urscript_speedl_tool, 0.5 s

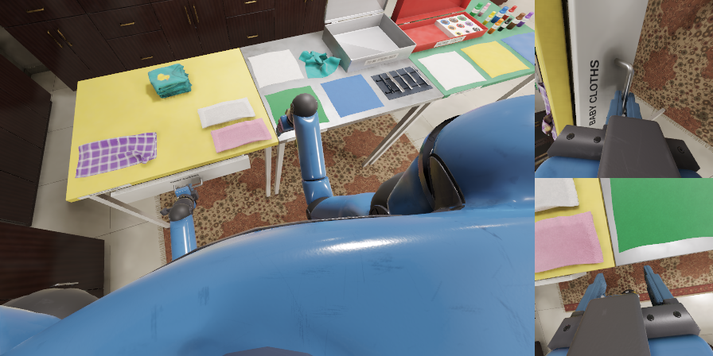R 79 648 510, -12 93 35, 95 0 31, 69. L -355 828 329, -23 67 71, 21 74 -63, 10. Base. Camera 1560, 0 91 42, 100 0 0

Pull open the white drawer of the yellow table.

speedl(in_tool([0.000, -0.001, -0.001, 0.00, 0.00, 0.00]), a=5) # right
rq_move(68) # right
speedl(in_tool([0.000, 0.051, -0.056, 0.00, 0.00, 0.00]), a=5) # left
rq_move(254) # left
set_base([0.000, 0.000, 0.000])
